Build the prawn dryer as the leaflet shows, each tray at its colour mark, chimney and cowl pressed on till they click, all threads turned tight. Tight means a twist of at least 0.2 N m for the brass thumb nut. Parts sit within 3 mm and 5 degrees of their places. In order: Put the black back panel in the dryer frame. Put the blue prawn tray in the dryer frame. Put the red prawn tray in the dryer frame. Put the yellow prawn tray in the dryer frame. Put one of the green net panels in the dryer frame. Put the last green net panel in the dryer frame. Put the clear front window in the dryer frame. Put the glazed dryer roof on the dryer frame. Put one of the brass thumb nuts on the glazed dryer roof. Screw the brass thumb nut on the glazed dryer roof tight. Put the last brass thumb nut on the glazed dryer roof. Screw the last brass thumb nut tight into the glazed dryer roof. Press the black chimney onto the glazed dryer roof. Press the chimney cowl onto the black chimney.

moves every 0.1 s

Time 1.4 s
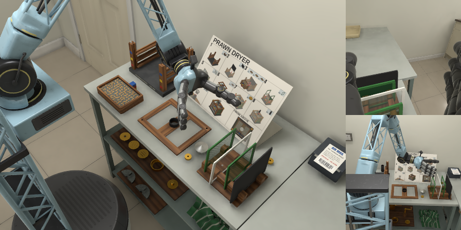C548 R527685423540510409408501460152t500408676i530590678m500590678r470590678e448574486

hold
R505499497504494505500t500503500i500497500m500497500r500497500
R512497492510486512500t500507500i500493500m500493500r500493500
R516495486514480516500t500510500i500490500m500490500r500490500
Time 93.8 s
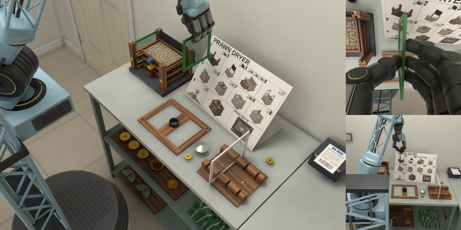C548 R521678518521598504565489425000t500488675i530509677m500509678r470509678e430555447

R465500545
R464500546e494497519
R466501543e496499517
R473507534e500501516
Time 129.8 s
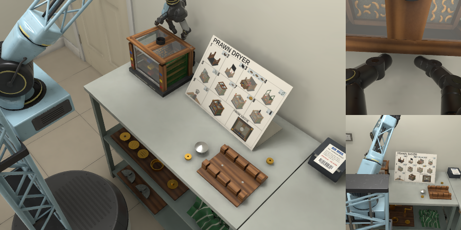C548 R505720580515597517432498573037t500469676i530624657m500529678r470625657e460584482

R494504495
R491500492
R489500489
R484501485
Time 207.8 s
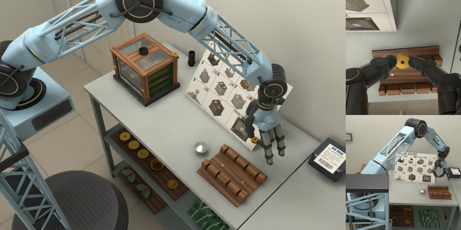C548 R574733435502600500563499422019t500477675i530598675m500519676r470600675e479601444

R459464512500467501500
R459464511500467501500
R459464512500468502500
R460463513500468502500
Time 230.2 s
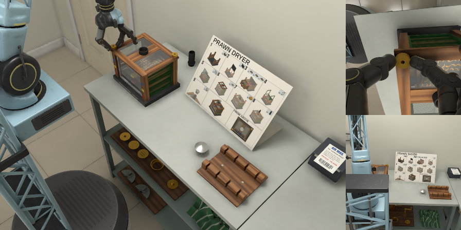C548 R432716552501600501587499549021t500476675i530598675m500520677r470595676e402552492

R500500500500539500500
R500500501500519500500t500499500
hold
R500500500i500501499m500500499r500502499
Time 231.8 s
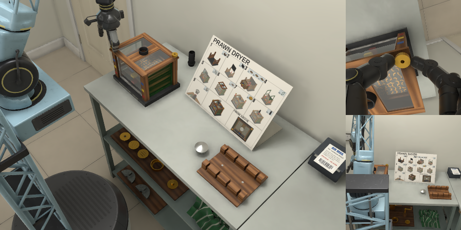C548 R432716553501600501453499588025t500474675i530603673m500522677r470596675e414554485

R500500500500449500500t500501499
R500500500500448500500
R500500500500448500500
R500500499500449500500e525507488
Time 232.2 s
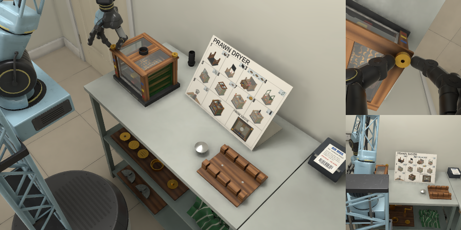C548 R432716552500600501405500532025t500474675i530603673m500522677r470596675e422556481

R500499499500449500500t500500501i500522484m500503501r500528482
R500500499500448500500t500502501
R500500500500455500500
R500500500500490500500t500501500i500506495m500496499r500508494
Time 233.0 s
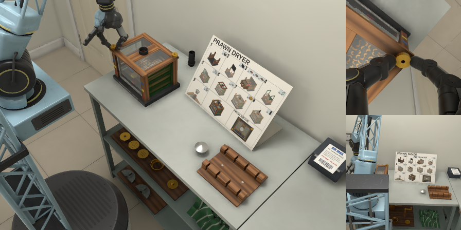C548 R432716552500600501406500533022t500476675i530617664m500521677r470618663e425556480

R500500500500552500500i500492506r500492506
R500500500500552500500i500492505r500492506
R500500500500551500500i500492505r500492505
R500500501500551500500i500492505r500492505
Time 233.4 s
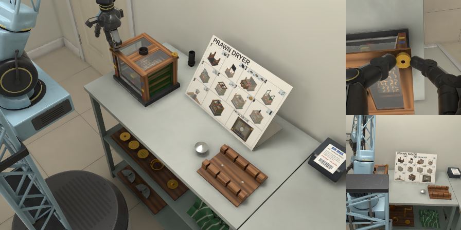C548 R432716552500600501454499589021t500476675i530607670m500521677r470608670e416554484

R500500501500552500500i500492505r500493504
R500500500500552500500i500492504r500493504
R500500500500551500500
R500500500500551500500r500495502
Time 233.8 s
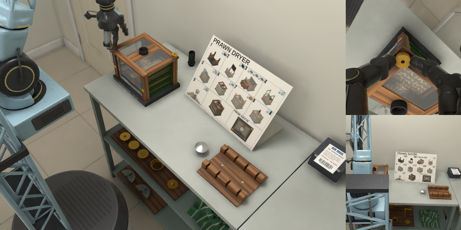C548 R432716552500600501518499598021t500476675i530599674m500520677r470601674e409553488

R500500500500552500500i500496502
R500500501500552500500m500484494r500497501
R499500501500551500500t500505499i500499501m500492498r500501500
R500500501500551500500t500499500i500502499m500500501r500502499
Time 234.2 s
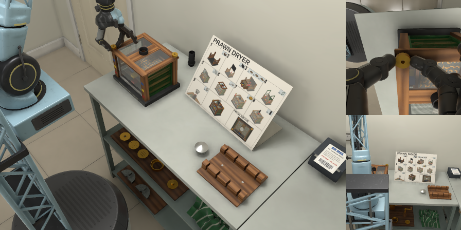C548 R432716552500600501585499552022t500475675i530596676m500521677r470599675e403552492

R500500501500533499500m500501500
R500500501500494499500
R500500500500461500500
R501500499500449500500
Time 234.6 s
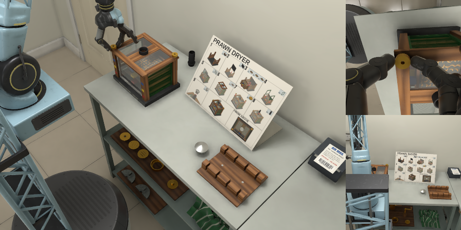C548 R432716553501600501582499557025t500474675i530598675m500522677r470600674e402552492

R500500500500447500500
R499500500500447500500
R500500500500448500500
R501500500500449500500e520503489
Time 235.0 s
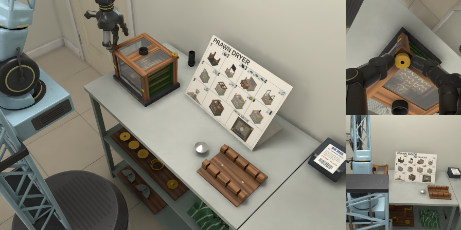C548 R432716552501600501520499598025t500474675i530598675m500522677r470600674e408553489

R501500500500449500500
R501500500500448500500
R500500500500448500500t500501499
R499500500500449500500
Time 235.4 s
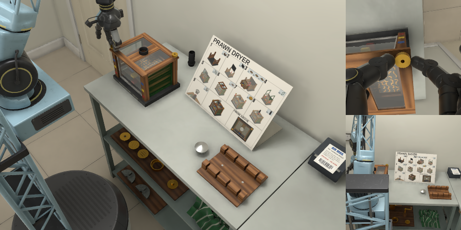C548 R432716553501600501440499580025t500474675i530598675m500522677r470600674e416554484

R500500500500449500500
R500500499499448500500
R500500499499448500500
R500500500500449500500i500526482m500499500r500525483
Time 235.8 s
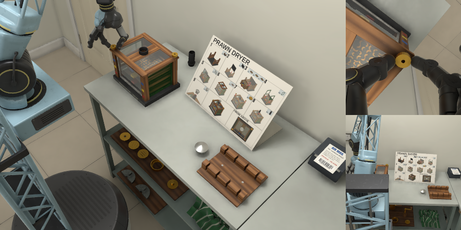C548 R432716552500600501402500518025t500474675i530599675m500523677r470600674e424556480

R500500500500449501500t500504499i500522486m500491497r500521487
R500500499500451500500t500508498i500511493m500484495r500509494
R500500500500482500500t500510497i500492505m500483494r500494505
R500500500500522500500i500492506m500483494
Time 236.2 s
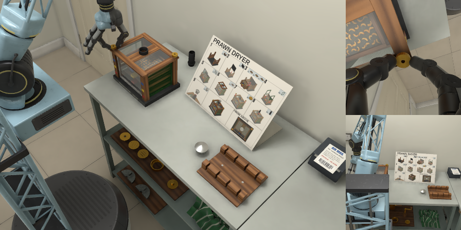C548 R432716552500600501405500470020t500476674i530615665m500520677r470615665e431559477

R500500500500547500500t500509498i500492505m500483494r500492505
R501500500500553500500i500492505r500496503
R501500500500553500500t500510497i500492505r500498501
R501500500500552500500i500492505r500502499
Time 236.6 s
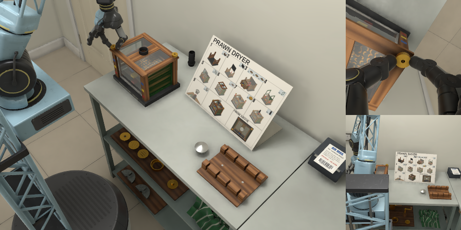C548 R432716552500600501412500547020t500477675i530604672m500520677r470607671e423556481

R500500500500552500500t500509497i500492504
R500500500500552500500r500498501
R500500500500552500500i500496502r500498501
R500500500500551500500i500497501
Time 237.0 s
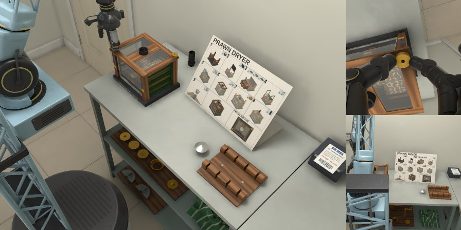C548 R432716552500600501468499595020t500477675i530597675m500519677r470606671e414554485

R500500500500551500500m500484494r500497501
R500500500500551500500
R500500500500552500500r500496502
R499500500500552500500r500494503
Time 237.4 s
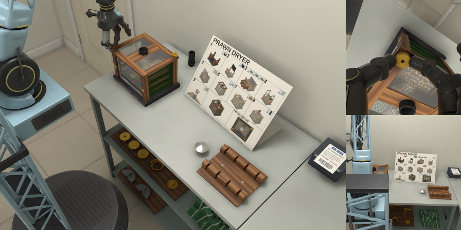C548 R432716552500600501541499591020t500476675i530595676m500519677r470603673e408553489

R499500500500552500500
R499500501500551500500t500505498m500491497r500498501
R499500501500551499500t500501500m500499500r500503498
R500500501500545499500t500499500m500501500r500504498
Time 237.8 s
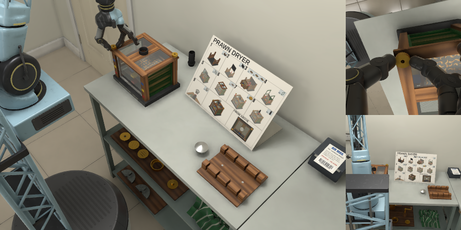C548 R432716552500600501588499547021t500476675i530595676m500520677r470600674e401552493

R499500501500527500500
R500501500t500499500
hold
hold
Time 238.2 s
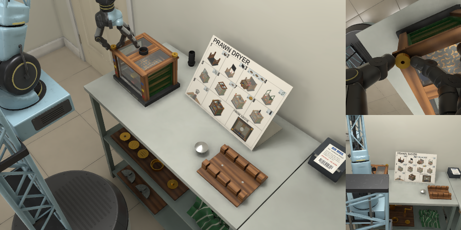C548 R432716552500600501597499525024t500474675i530595676m500521677r470603673e399552494

R500500500500479500500
R500500500500458500500
R501500500500448500500e517501489
R500500500500448500500
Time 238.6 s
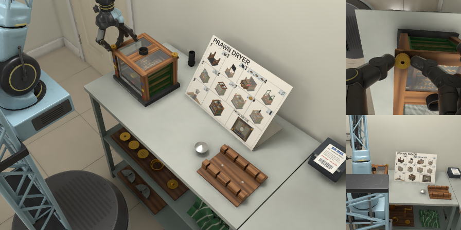C548 R432716552501600501568499574025t500474675i530595676m500522677r470603673e403552492

R500499500500449500500
R500499500500449500500t500501499m500499499
R500500500500448500500t500502499
R500500500500448500500
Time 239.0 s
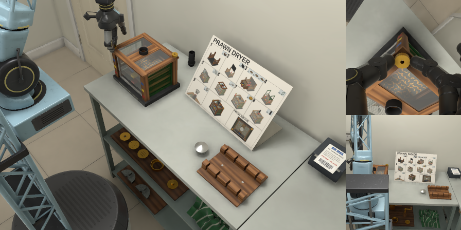C548 R432716552501600501500499600025t500474675i530595676m500521677r470603673e409553488

R501500500500448500500
R500500500500449500500
R500500500500449500500
R500500500500448500500m500500501
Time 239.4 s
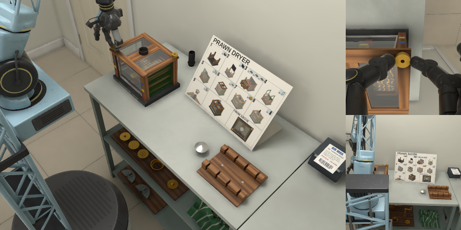C548 R432716552501600501432500573024t500474675i530595676m500521677r470603673e416554484

R500500500500448500500e524506488
R500500500500449501500
R500500499500449501500t500499501i500508496m500501501r500507496
R500500499500448500500i500530481m500499500r500522484
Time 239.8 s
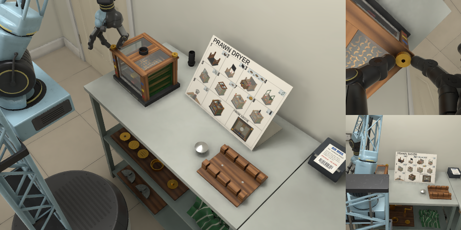C548 R432716552500600501400500507025t500474675i530599674m500523678r470606671e426557479

R500500499500448500500t500503499i500525484m500492497r500517488
R500500500500468500500t500509497i500510494m500484494r500504497
R501500500500507500500t500511497i500492505m500481493r500492506
R500500501500539500500i500492506r500492506
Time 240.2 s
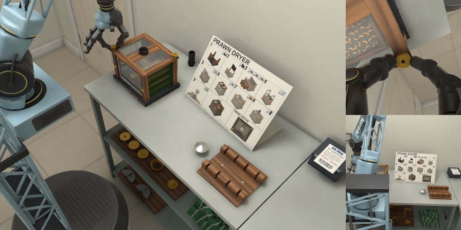C548 R432716552500600501401500484021t500477674i530613666m500520677r470614665e431559476

R500500501500552500500i500492505m500482493r500492505
R501500501500553500500t500509497i500492505r500492505
R501500500500552500500i500492505m500483494r500492505
R501500500500552500500i500492505r500492505
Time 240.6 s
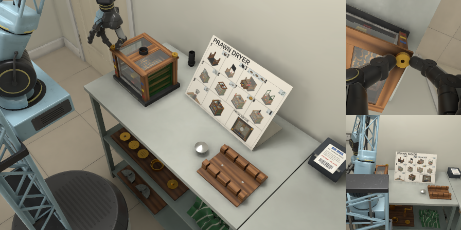C548 R432716552500600501412499548020t500476675i530606671m500520677r470606670e422556481

R501500500500552500500i500492504r500492505
R500500500500552500500i500493504r500493504
R500500500500552500500
R500500500500552500500i500496502r500498501
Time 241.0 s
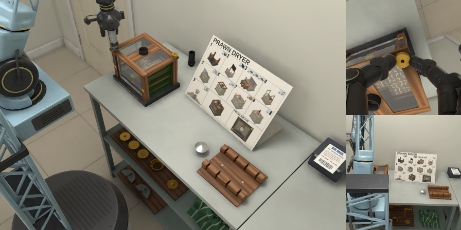C548 R432716552500600501479499598020t500476675i530597676m500519677r470598675e414554485

R500500500500552500500
R500500500500551500500
R500500500500551500500
R500500500500552500500
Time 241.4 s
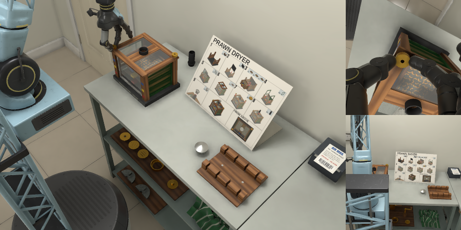C548 R432716552500600501551499586020t500476675i530595676m500519677r470598676e407553489

R499500500500552500500t500507498m500488496
R499500500500551500500t500502500m500496499
R499500500500548500500t500499500m500501500
R499501500500518500500
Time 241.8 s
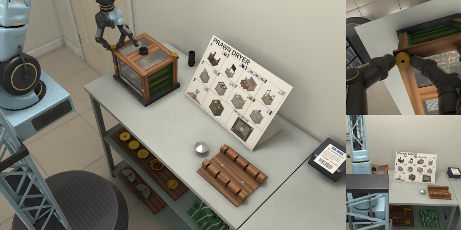C548 R432716552500600501592499539022t500475675i530595676m500521678r470598676e400552493

R500501501500479500500t500499500
R500501500500454500500
R501500500500447499500t500499500
R500499500500447499500
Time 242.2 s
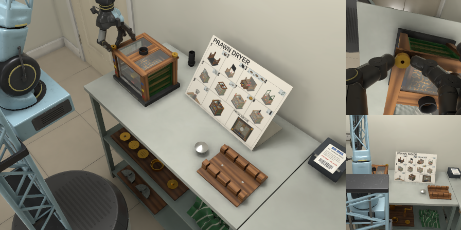C548 R432716552501600501556498583025t500473675i530595676m500521678r470598676e404552491

R500500500500448500500
R500500500500448500500t500501499
R500500500500448500500
R500500500499449500500e520503490
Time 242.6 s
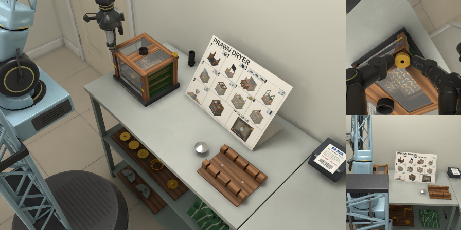C548 R432716552501600501484499599025t500473675i530595676m500521678r470598676e410553487

R500500500499449500500t500501500
R501500500500448500500
R500500500500448501500
R500500499500449500500
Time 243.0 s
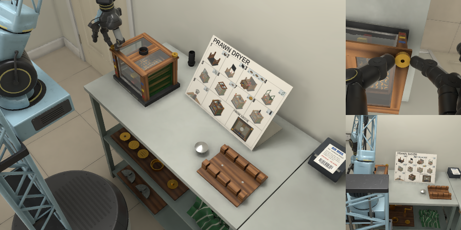C548 R432716552500600501421500562025t500474675i530595676m500521678r470598676e419555483

R500500499500449500500t500501500
R499500499500448500500
R500499500500448500500t500501501i500530480m500501500r500527481
R501500500500449500500t500500501i500530481m500498500
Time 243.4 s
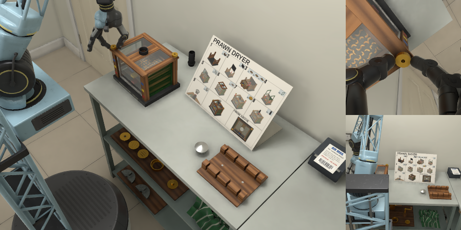C548 R432716552500600501400500492025t500474675i530608669m500522678r470610669e427557479

R500500500500461500500t500504499i500521486m500491497r500519487
R500500499500498500500t500509497i500498502m500483494r500498502
R500500500500534500500t500510496m500481493
R500500501500551500500t500510497i500492506m500481493r500492506
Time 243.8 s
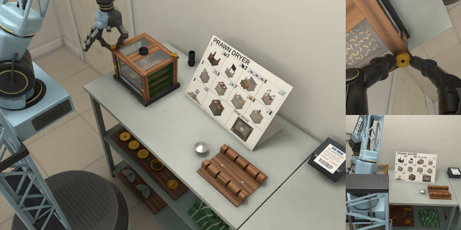C548 R431716552500600501401500490021t500476675i530617664m500520677r470617664e428558478

R501500500500553500500i500492506r500492506
R501500500500553500500i500492505r500492505
R501500500500553500500i500492505r500492505
R501500500500552500500i500493504r500493504
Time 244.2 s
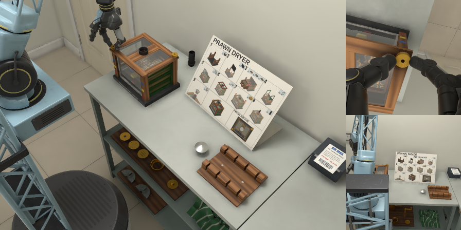C548 R432716552500600501427499569021t500476675i530606671m500520677r470606671e419555483

R500500500500551500500i500493504m500483494r500493504
R500500500500552500500t500509497i500494503m500484494r500493504
R500500500500552500500i500495503r500494503
R500500500500551500500i500496502m500485495
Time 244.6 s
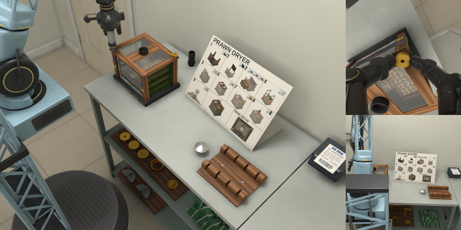C548 R432716552500600501494499600021t500476675i530600674m500520677r470599675e412553487

R500500500500551500500t500508497i500496502r500497501
R500500500500552500500i500498501r500497501
R500500500500552500500
R499500500500551500500t500507498i500499500m500488496r500498501
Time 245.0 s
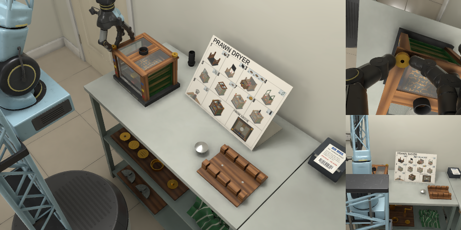C548 R432716552500600501556499583021t500475675i530597676m500519677r470596676e405553490

R499500500500551499500t500503499m500495498r500501500
R499500500500551499500t500499500i500501500m500501500
R499500500500539500500i500501500
R500500500500519500500t500499500
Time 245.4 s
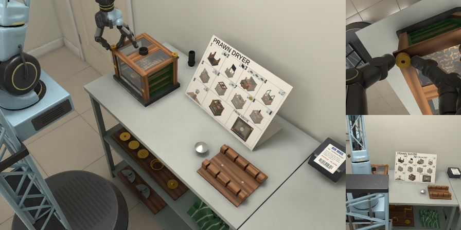C548 R432716552501600501596499529024t500474675i530598675m500522678r470597676e399552493

Rt500499500m500500499
hold
hold
R500500500500487500500m500499500
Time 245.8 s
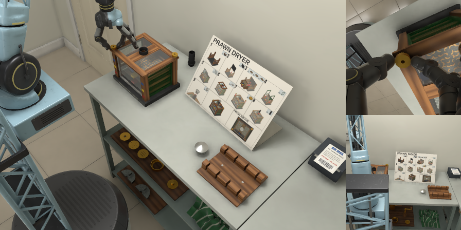C548 R432716552501600501596499526026t500473675i530597676m500523677r470597676e399552494

R500500500500467500500
R500500500500453500500e517501491
R500500500500449500500
R500500500500448500500t500501500i500508496m500502500r500508496
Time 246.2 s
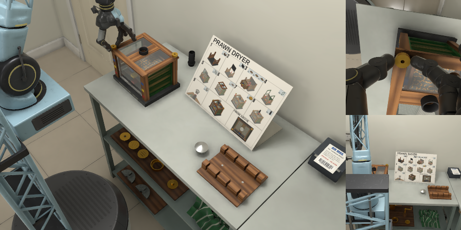C548 R432716552501600501560499580026t500473675i530598676m500522678r470597676e404552491

R500500500500448500500
R500500500500449500500
R500500500500449500500
R500500500500449500500r500501499
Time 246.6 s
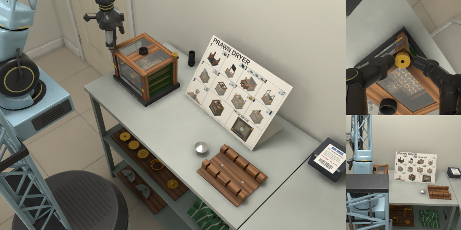C548 R432716552501600501489499599027t500474675i530605672m500524677r470605672e410553487

R500500500500449500500
R500500500500449500500t500501500
R500500500499449500500
R500500500499449500500
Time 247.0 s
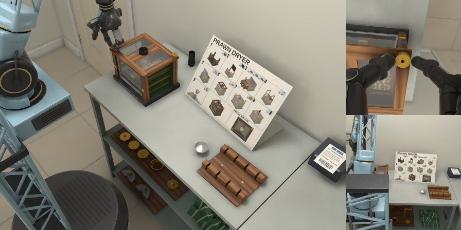C548 R432716552501600501425500566027t500474675i530605672m500524677r470605671e417554484

R500500500500449501500
R500500500500449501500t500499500i500520485r500520485
R500499500500449500500t500500501
R500500500500452500500t500503499i500514489m500495499r500515489e523508488
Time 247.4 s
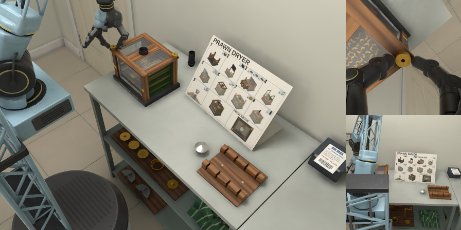C548 R432716552500600500400500498027t500474676i530621660m500524677r470621660e426557479

R500500500500482500500t500500501i500506495m500501500r500506495
R501500500500520500500t500501500i500502498m500498501
R499500501500543500500t500504499i500499500m500495499r500499501
R499500501500549500500t500509497i500495504m500486496r500493506
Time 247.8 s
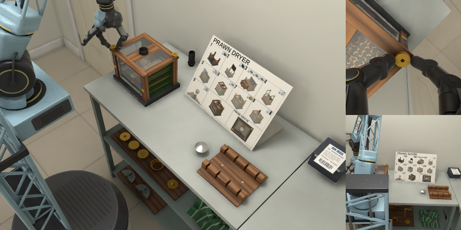C548 R432716553500600501403500526023t500475676i530623659m500521677r470624658e425557480

R501500499500549500500t500514495i500493506m500482493
R500500499500549500500t500512496i500492506m500484494r500492506
R500500500500548500500i500492506r500492506
R500500500500548500500t500510497i500492506m500486495r500492506
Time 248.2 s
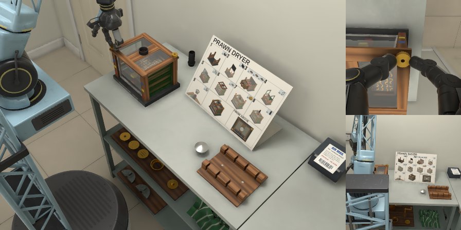C548 R432716552500600501443499582020t500477675i530614665m500520677r470614666e418555484

R500500500500548500500i500492505m500487495r500492505
R499500500500549500500t500508498m500489497r500494504
R499500500500549500500t500503499i500500499m500495499r500500499
R499500500500547500500t500500499i500506496m500501500r500505497
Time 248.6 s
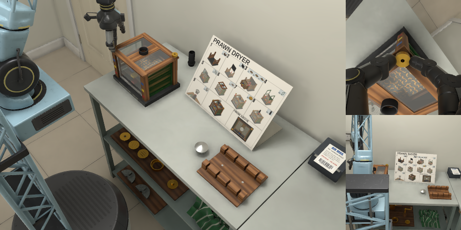C548 R432716552500600501501499600021t500476676i530607669m500520677r470608670e411553487

R499500500500532500500t500500499
R499500500500514500500t500500499
Rt500500499m500501500
Rt500501500
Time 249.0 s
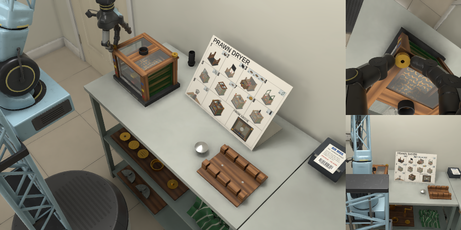C548 R432716552500600501530499595025t500474675i530613666m500522677r470613666e408553489

Rt500499500
R500500500503501498500t500498500m500502499
R500501499507503497500m500502500
R499501498507503498500t500498500m500502500
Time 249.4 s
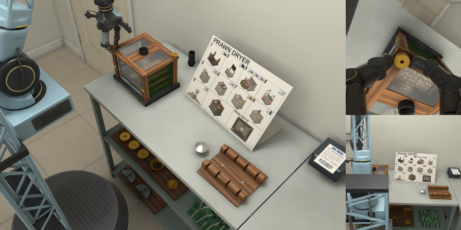C548 R432716552503600507532493594028t500472675i530613666m500523677r470613666e406552488

Rt500499500
Ri500505497m500502500r500505496
Ri500508494m500502501r500508494
Ri500508494m500502501r500509493
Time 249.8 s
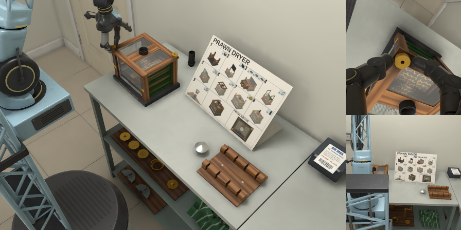C548 R432716552503600508533491594031t500471675i530619662m500525678r470619662e406551486

Ri500506495m500502501r500507494
R500502500i500504496
R500503499t500499501i500502498m500501500r500503497
R500500500
